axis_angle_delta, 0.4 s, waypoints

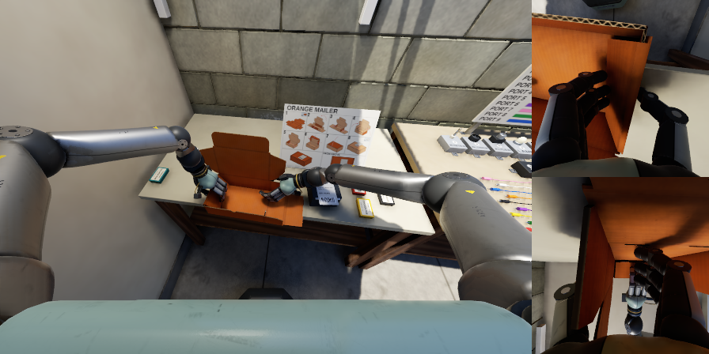R 577 -1 838, 13 83 -54, -99 10 -9, 39, tips 0 -29 145, 23 28 147, 0 28 147, -23 28 146. L 544 217 840, -4 -18 -98, 14 97 -18, 35, tips 0 30 144, 23 -27 146, 0 -22 147, -23 -23 147. Base. Head 0 52. Camera 128 0 1494, 62 0 -79, 0 -100 0

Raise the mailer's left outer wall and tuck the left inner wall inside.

right position: -0.8 -0.2 -1.8; rotation: -0.88 0.47 0.10 1.1; gripper: 3.6; thumb: 0.0 0.3 -0.1; index: 0.0 2.5 0.3; middle: 0.0 0.0 0.0; ring: 0.0 0.0 0.0
left position: 0.2 0.4 -0.7; rotation: 0.99 -0.12 0.00 11.1; gripper: 1.9; thumb: 0.0 -0.9 -0.1; index: 0.0 0.6 0.0; middle: 0.0 0.7 -0.1; ring: 0.0 0.8 -0.1
base: 0.0 0.0 0.0
